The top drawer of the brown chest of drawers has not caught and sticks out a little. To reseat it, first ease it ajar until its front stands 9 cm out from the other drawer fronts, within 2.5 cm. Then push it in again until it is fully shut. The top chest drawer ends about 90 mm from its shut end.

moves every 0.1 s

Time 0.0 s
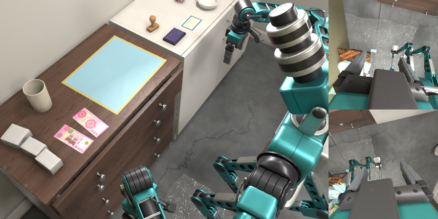C554 R571723484500600500557500582094e642686493 L487730325500600500557500582094e522695264

hold
hold
Le500507501
Le499512503
L500501501500500500462e499512503
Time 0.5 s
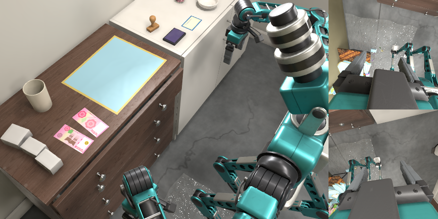C554 R571723484500600500557500582094e642686493 L487730325500600500557500583094e521697264

L497504504501500502500e500504501
L492507509503500505500e501495498
L485515518506500509500e501494497
L478523527509500512500e498497501
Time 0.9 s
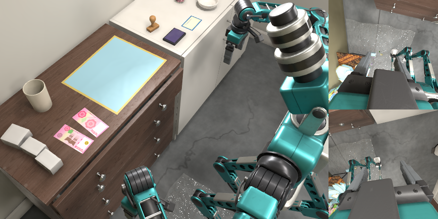C554 R571723484500600500557500582094e642685493 L484732328495600503556500583068e521697264

L472528533511500515500e497504503
L469530537512500516500e495520509
L468531538512500516500
L468531539512500516500
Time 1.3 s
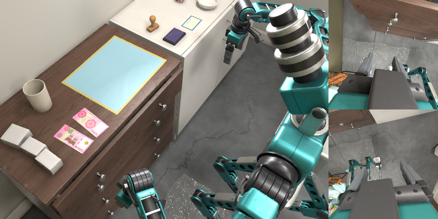C554 R571723484500600500557500582094e642686493 L470747344470593520556500583056e519704268

L469532538512500516500
L469532536512500516500
L470530533511500515500
L471528530510500514500
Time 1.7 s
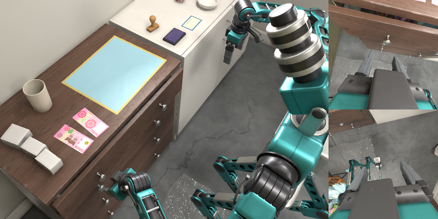C554 R571723484500600500557500582094e642686493 L456760359451580534556500583056e521723278

L475525525508500511500
L479522520505500507500
L484519515
L487515511
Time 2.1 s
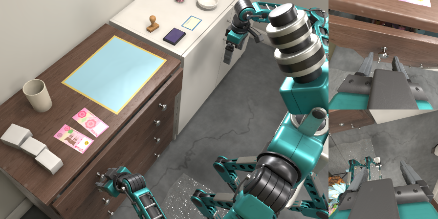C554 R571723484500600500557500582094e642686493 L447770368442571540556500583056e522733287

L491510507
L495506505500500501500
L497503502
hold
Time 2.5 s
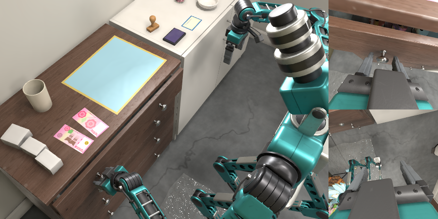C554 R571723484500600500557500582094e642686493 L444774371442571540557500583056e521735291

L500500500
hold
L500500500500500500460
L500500500500500500460
L500500500500500500460
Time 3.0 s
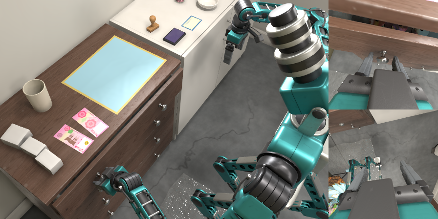C554 R571723484500600500557500582094e642686493 L444774371442571540556500583053e521735291

L500500500500500500460
L500500500500500500460
L500500500500500500464
L501500501
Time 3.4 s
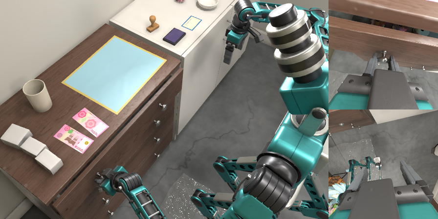C554 R571723484500600500557500582094e642686493 L443774370441571539556501583034e521735291

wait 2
L504500499
L508500496
L515500491
L523500486
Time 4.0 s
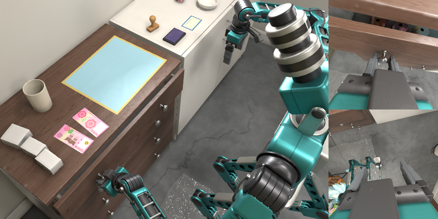C554 R571723484500600500557500582094e642686493 L446774369441570540556501583034e523734288

L526500483500500499500
L525500484
L519500488
L513500492500500499515
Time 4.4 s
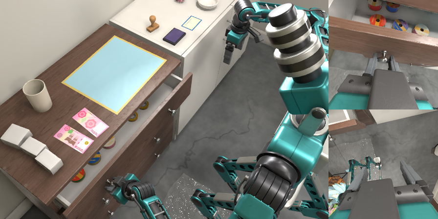C554 R571723484500600500557500582094e642686493 L454774363441570540556501583034e528732280

L508500496
hold
hold
hold
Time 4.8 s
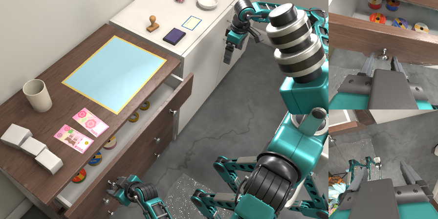C554 R571723484500600500557500582094e642686493 L456774362441571540556500583049e529731279

L501500500
hold
L500500500
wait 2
L498500501
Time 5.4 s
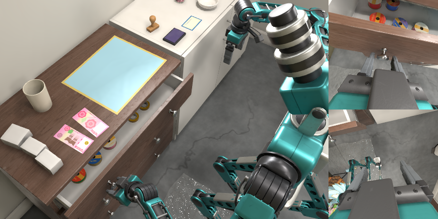C554 R571723484500600500557500582094e642686493 L456774362441571540556500583049e529731278

L495500503
L491500507
L487500510
L481500513
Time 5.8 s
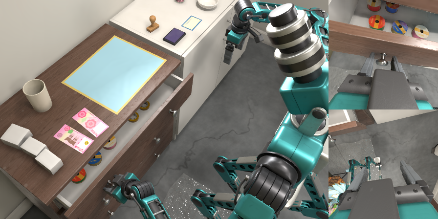C554 R571723484500600500557500582094e642686493 L453774364442571540556500583049e527732282

L474500518
L470500521
L471500520
L474500518
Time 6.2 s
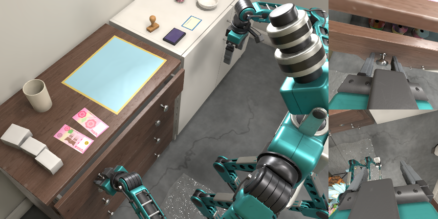C554 R572723484500600500557500582094e642686493 L442774372442571540556500583049e520735292

L477500516
L482500513
L485500510
L489500507
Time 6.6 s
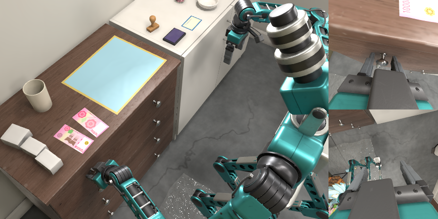C554 R571723484500600500557500582094e642686493 L435774377442571540556500583049e516735300

L492500505
hold
hold
L499499500
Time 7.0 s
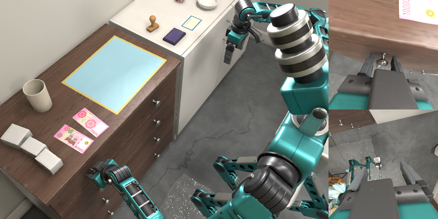C554 R572723484500600500557500582094e642686493 L435774377442572539556500583049e516735300

L507498494501500501540
L523492483501500500540
L536486474500500500540
L538480473500500500536
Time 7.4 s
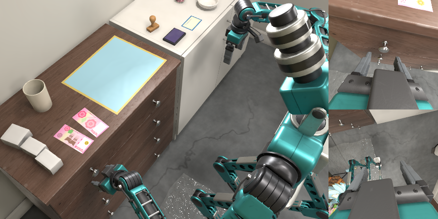C554 R571723484500600500557500582094e642686493 L446769369442571540556500583071e521734290

L534476476
L524479483500500500500e507481472
L515486490e503485483
L507493495
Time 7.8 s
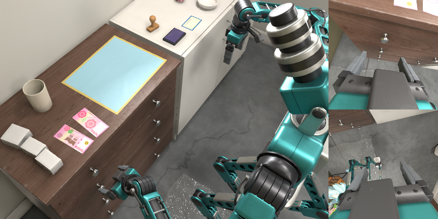C554 R571723484500600500557500582094e642686493 L456761363442571540556500583094e525726278

hold
hold
hold
hold
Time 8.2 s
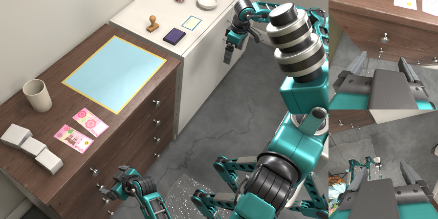C554 R571723484500600500557500582094e642686493 L456761362442571540556500583094e525726277

hold
hold
hold
hold
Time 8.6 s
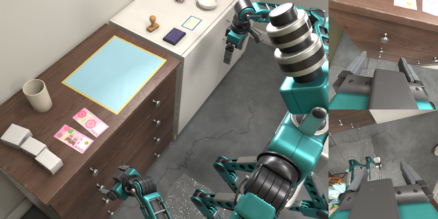C554 R571723484500600500557500582094e642686493 L456761362442571540556500583094e525726277

hold
hold
hold
hold
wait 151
done
